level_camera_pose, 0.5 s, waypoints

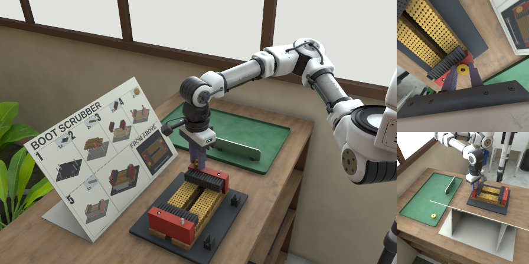R -13 622 782, 0 100 0, -57 0 82, 27. Base. Camera 729, -1 55 83, 100 2 0
R497656445500600500443500582027 B500500500

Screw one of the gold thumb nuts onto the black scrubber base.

R497656445500600500544500590000 B499500500
